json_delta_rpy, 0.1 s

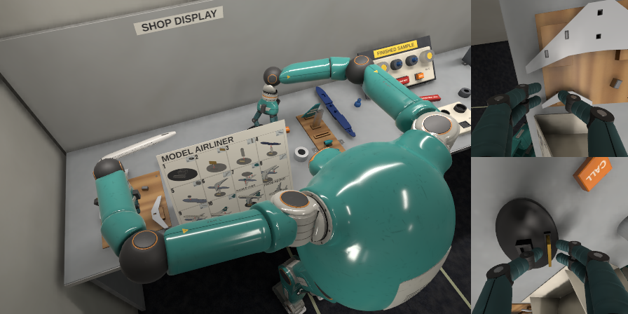R 493 3 46, -24 28 -93, -90 -43 10, 20, tips 0 -19 145, 12 18 146, -12 18 146. L 359 575 101, -5 2 -100, 94 -33 -6, 25, tips 0 22 145, 12 -21 147, -12 -21 147. Base. Camera -156 474 930, 54 -28 -80, -49 -87 -3

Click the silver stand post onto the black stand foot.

{"right": {"position": {"x": -2.9, "y": -10.2, "z": 10.9}, "rotation": {"roll": -1.2, "pitch": -0.2, "yaw": -1.5}, "grip": 0.19}}
